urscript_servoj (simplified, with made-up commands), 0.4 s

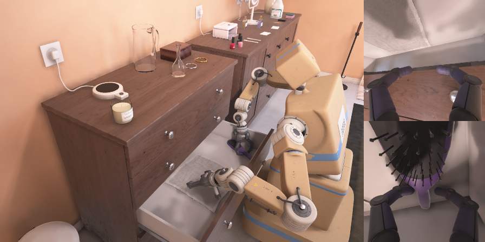R joints 116 2 -127 93 -40 19 -56, 353 -42 1, -35 21 -91, -52 -85 0, 38, tips 0 -27 130, 0 27 130. L joints -35 57 63 133 -50 -4 -14, 420 440 166, 72 -26 -65, 34 94 1, 47, tips 0 32 130, 0 -31 131. Torso joints 18. Camera 28 1172 1020, 45 -70 -55, -84 -54 1
right: servoj([2.0218, 0.0318, -2.2110, 1.6174, -0.7037, 0.3335, -0.9829])
right: rq_move(178)
right: set_thumb([0.000, -0.027, 0.130])
right: set_index([0.000, 0.027, 0.130])
left: servoj([-0.6141, 0.9889, 1.0932, 2.3193, -0.8671, -0.0767, -0.2382])
left: rq_move(161)
left: set_thumb([0.000, 0.032, 0.130])
left: set_index([0.000, -0.031, 0.131])
set_torso([0.018])

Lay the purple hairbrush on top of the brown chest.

right: servoj([2.0206, 0.0325, -2.2127, 1.6182, -0.7020, 0.3298, -0.9833])
right: rq_move(189)
right: set_thumb([0.000, -0.022, 0.130])
right: set_index([0.000, 0.022, 0.130])
left: set_index([0.000, -0.032, 0.131])
